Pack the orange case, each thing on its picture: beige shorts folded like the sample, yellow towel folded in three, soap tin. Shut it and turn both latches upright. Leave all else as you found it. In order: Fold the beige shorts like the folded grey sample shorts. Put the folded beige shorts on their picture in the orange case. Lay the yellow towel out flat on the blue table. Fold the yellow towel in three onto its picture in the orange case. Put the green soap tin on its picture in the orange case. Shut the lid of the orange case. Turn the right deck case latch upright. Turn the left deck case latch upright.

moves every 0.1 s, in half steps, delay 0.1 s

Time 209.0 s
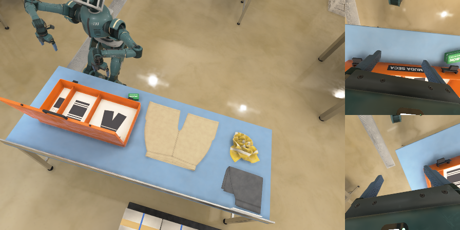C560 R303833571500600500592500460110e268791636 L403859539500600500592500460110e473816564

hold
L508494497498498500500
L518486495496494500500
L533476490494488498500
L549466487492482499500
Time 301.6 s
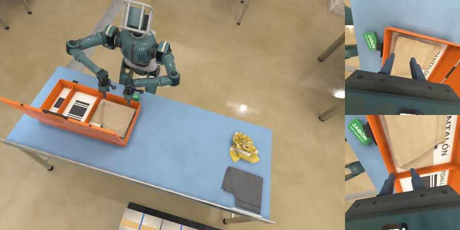C560 R423847481500600500473500404042e367788531 L467847469500600500473500404042e541788482

B500514500
B500516501
B499517501
B499517500
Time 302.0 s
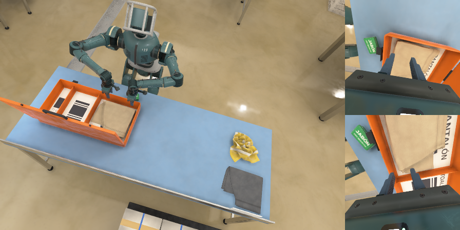C560 R429847479500600500473500404042e372788530 L474847467500600500473500404042e547788481

B500518500
B500520500
B500522500
B499522500
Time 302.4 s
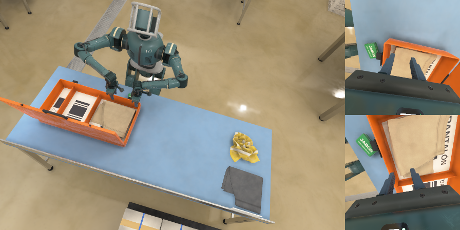C560 R437847477500600500473500404042e380788528 L481847465500600500473500404042e555788479

B499523501
B499525501
B500526500
B500527500
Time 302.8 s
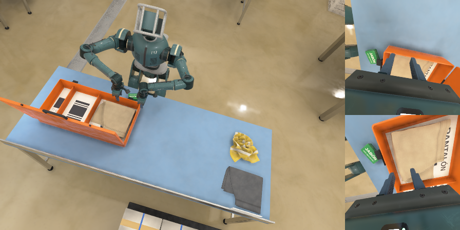C560 R447847475500600500473500404042e390788525 L492847462500600500473500404042e565788476

B499527500
B499528500
B499530500
B499531501
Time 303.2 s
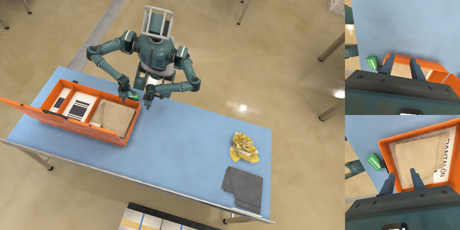C560 R459847472500600500473500404042e402788522 L504847460500600500473500404042e576788473

B499531501
B499532500
B499533500
B500534501
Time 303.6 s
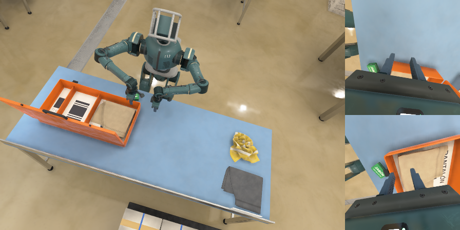C560 R472847469500600500474500404042e415788519 L517847456500600500473500404042e590788470

B500535501
B499536500
B499536500
B499536500
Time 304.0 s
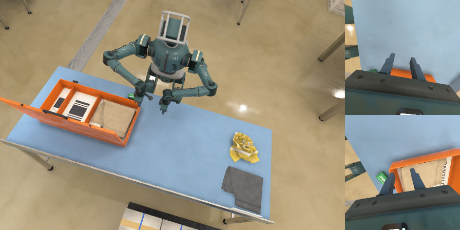C560 R488847465500600500474500404042e430788515 L532847452500600500473500404042e605788467

B499537501
B499538501
B499539501
B499539500
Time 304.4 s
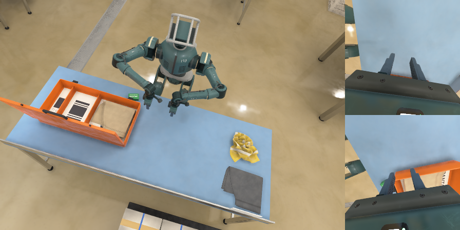C560 R504847461500600500474500403042e446788511 L548847448500600500474500404042e621788463

B499539500
B499540500
B499540501
B499540501
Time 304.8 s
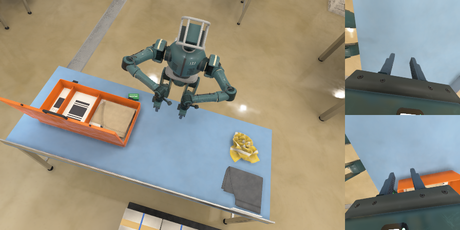C560 R521847456500600500474500403042e463788507 L565847444500600500474500404042e637788459

B499540500
B499541500
B499542501
B499542501
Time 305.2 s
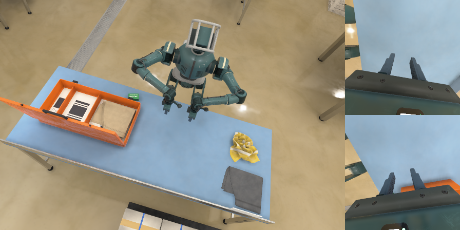C560 R538847452500600500474500403042e480788502 L583847440500600500474500403042e655788455

B499541500
B499541500
B499542501
B499542501
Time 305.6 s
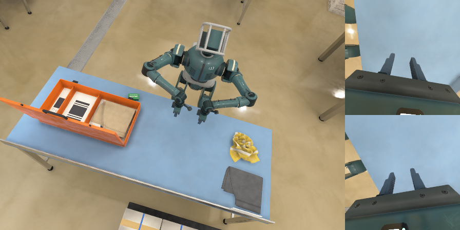C560 R556847448500600500474500403042e498788498 L600847436500600500474500403042e672788451

B499541500
B499541500
B499541501
B499541501
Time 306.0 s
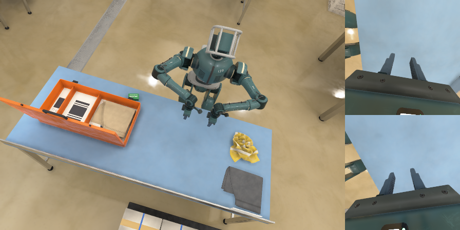C560 R573847444500600500474500403042e515788493 L618847432500600500474500403042e690788446

B499540500
B499540500
B499540501
B499539501
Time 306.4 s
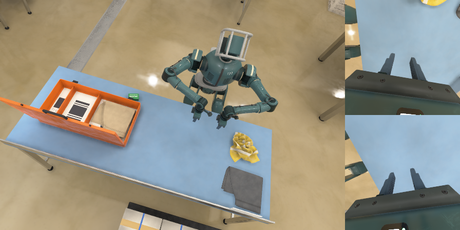C560 R591847439500600500475500403042e533788489 L636847428500600500474500403042e708788442

B499539500
B499539500
B499538500
B499537501
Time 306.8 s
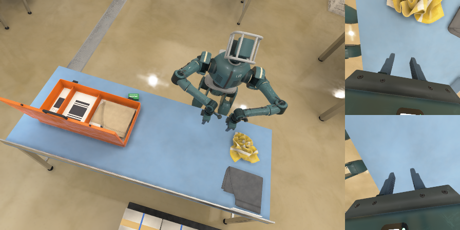C560 R608847435500600500475500403042e549788485 L652847424500600500474500403042e725788439

B499537501
B499537501
B499536500
B499535500
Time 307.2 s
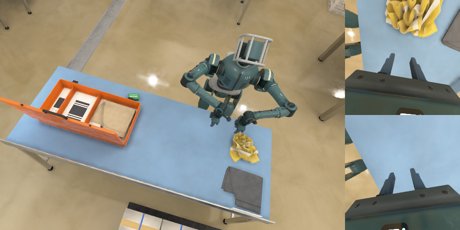C560 R624847432500600500475500403042e565788481 L669847420500600500475500403042e741788435

B499534500
B499534501
B499533501
B500532500
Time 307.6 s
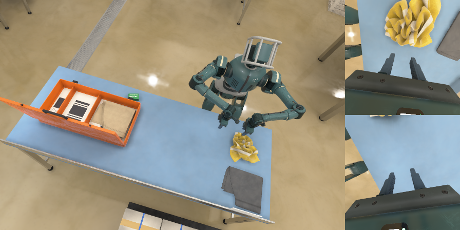C560 R638847428500600500475500403042e580788478 L683847417500600500475500403042e755788432

B500530500
B499530500
B499529500
B499528500
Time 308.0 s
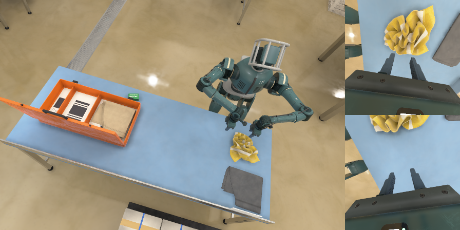C560 R651847425500600500475500403042e593788474 L696847413500600500475500403042e769788429

B499527501
B499526501
B500525500
B500524500
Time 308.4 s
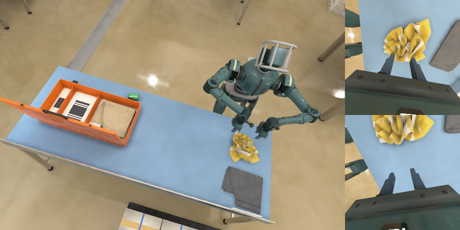C560 R663847422500600500475500403042e605788472 L708847411500600500475500403042e780788426

B500523500
B499521500
B499520500
B499519501
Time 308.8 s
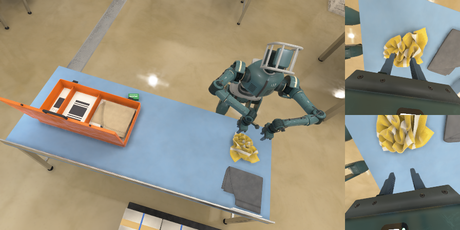C560 R672847420500600500475500403042e615788469 L717847409500600500475500403042e790788424

B500518501
B500517500
B500516500
B499515500
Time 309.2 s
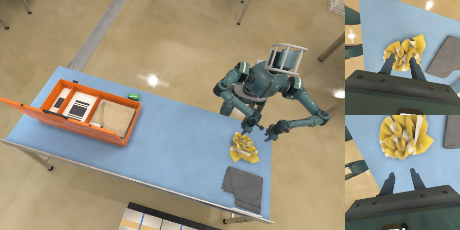C560 R680847418500600500475500403042e623788467 L725847407500600500475500403042e798788422

B499513500
B500512500
B500510500
B500509500
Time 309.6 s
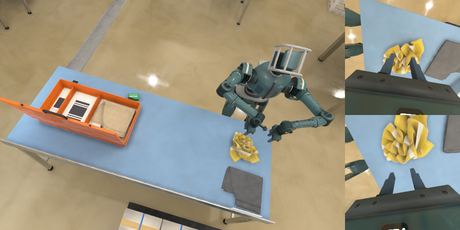C560 R685847417500600500475500403042e628788466 L730847406500600500475500403042e804788421

B500508500
B500507500
B500505500
B500503500
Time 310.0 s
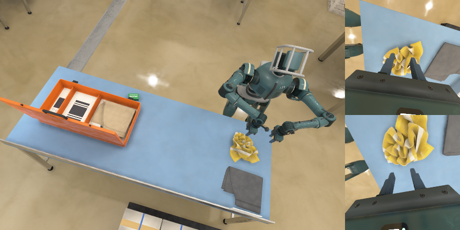C560 R689847416500600500475500403042e632788465 L734847405500600500475500403042e807788420

B500502500
hold
hold
hold
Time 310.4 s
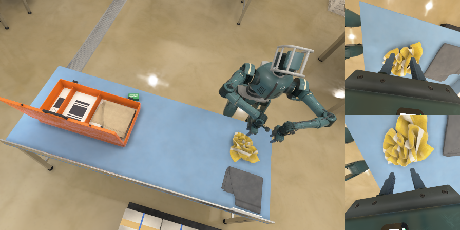C560 R689847416500600500475500403042e633788465 L734847405500600500475500403042e808788420

R497510490500494500500 L498510494500494502500
R495522478500486500500 L495522488500488504500
R490536465500478500500 L493536480500480504500
R487544457500472500500 L488544475498474506500
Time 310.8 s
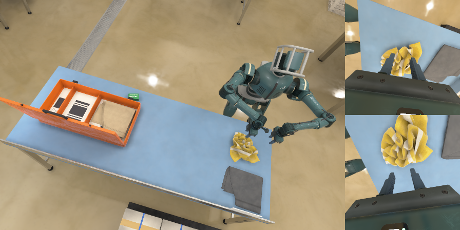C560 R688850413500600500482500402042e633789464 L733850403498600500481499402042e808789419

R487548453500468500500 L486548473499472508500
R487548453500468500503 L486548475501472508503
R487548453500468500500 L488548473499472508500
R487548453498468500500 L488548473499470508500e494520496
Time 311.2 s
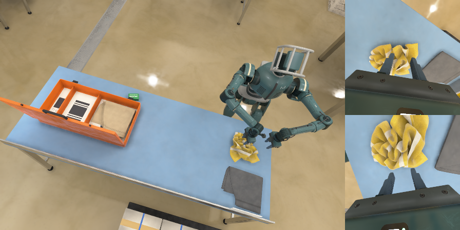C560 R685861403500600500505500400045e637796460 L730861397493600499502499400045e807795418

R487546451498470500500 L488548473499472508500
R487546451500470500500 L486546473499472508500
R487548453500468500500 L488546475499472508500
R487546455498468500500 L488544475501472508500
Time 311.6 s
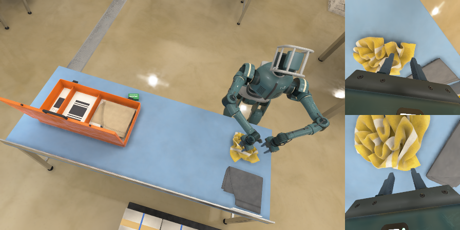C560 R682871392501600501528501404045e643803455 L727871391488599496524499403045e805800417

R487536463498476500500 L491538479500478506500
R492526472500482502500 L493528484498484504500
R497514486 L497514492
L500504498
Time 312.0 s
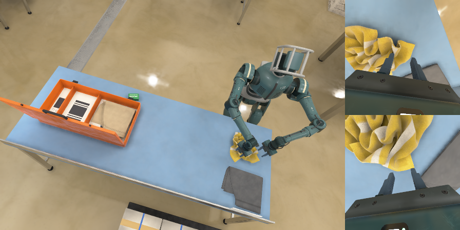C560 R680878385500600501544501410045e649809452 L726878387485599493538500408045e803805417

R498500500498500500500
hold
hold
R502504500 L500502498
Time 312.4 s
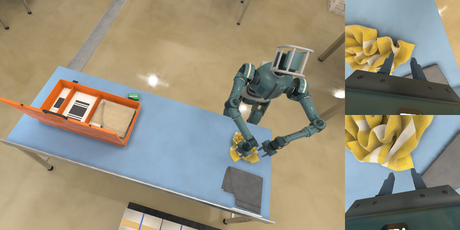C560 R680878385500600500545500410045e650809452 L726878387484599493538499408045e803806417

R500508500 L502508494502500500497
R500512498 L501514492502500498497
R500516498500498500500 L501518490502500496500
R500520498 L501522486502502496500
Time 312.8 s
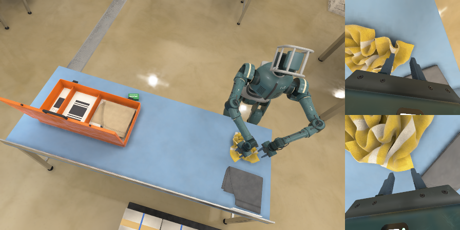C560 R680880384500600500545500411045e650810451 L726880386485599494538500408042e802807416

R498522496500500500497 L501526484502502496497
R498524496500500500497 L501526484502502496500
R500524498500498500500 L503526486502500496500e482510499
R500524498 L501528490502500496500e480508499
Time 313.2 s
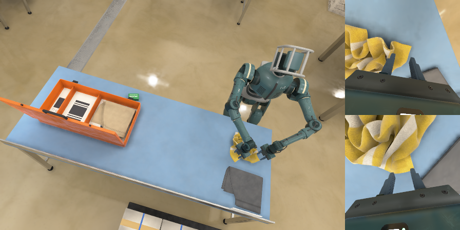C560 R679885384500600500545500411042e651813451 L726886382488599496537500407039e798810416

R500522498 L499528492
R498524498500498500500 L498528498
R498524496 L500528502
R498522496 L498526506
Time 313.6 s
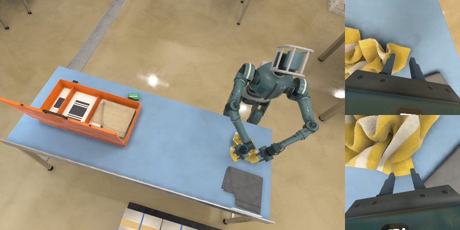C560 R679891383500600500547500412042e653816451 L726892381490599496537500407039e795813416

R500522498 L497520510
R500520498500498500500 L493514515
R500518498 L491508517
R500514498 L493504515
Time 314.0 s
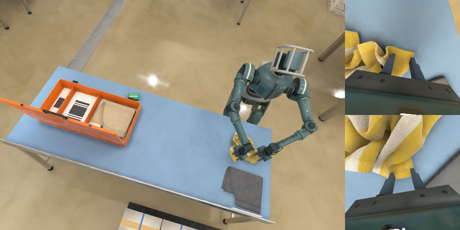C560 R679895383500600500548500412042e655819450 L725896384490599496537500407039e794815416

R498510498 L495502510
L498502506
hold
L500500500
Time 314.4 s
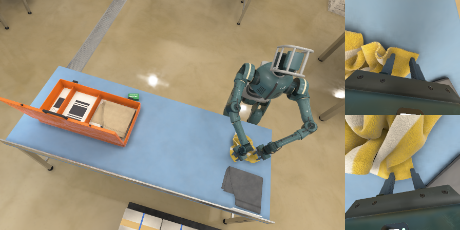C560 R679897382500600500548500412042e656820450 L724897386490599496537500407039e794815416

hold
R500500500
R498504504 L500502500
R496506506 L500506500
R496508504 L500508500
R498508502500500500497 L500506500500500500497
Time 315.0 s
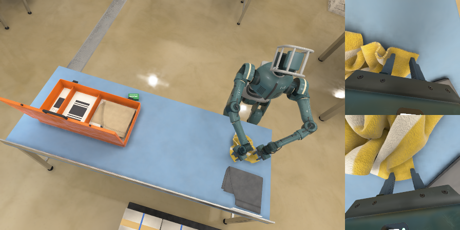C560 R679897383500600500548500412042e655820451 L724897386490599496537500407039e794816417

R500508502 L500508500
R500508500
R500508500
L500508500
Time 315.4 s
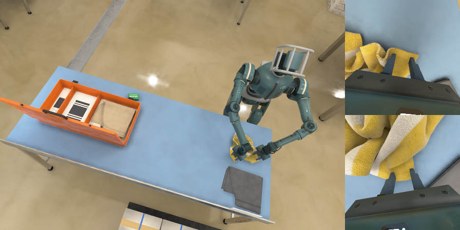C560 R678898383500600499548500412039e655821451 L724898386490599496537500407036e794816417

hold
L500508500502500500503
hold
R500508500502500500497 L500508500500500500495
R500508500502500500497
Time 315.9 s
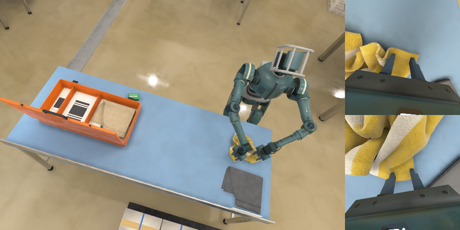C560 R678898383500600500548500412039e655821451 L724898386490599497537501407038e794816417

R500508502500500498497
hold
R500508500500500500497 L502508500500500498496
hold
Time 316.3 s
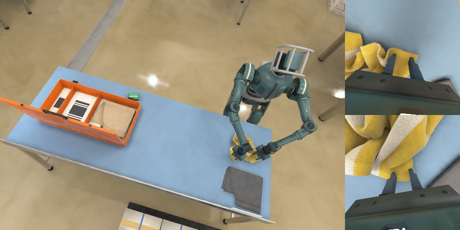C560 R678898383501600500547499412033e655821451 L724898386489599496537500407034e794816417

L502508500500500500497
hold
R500508500502500500496 L502508500502500500497
hold
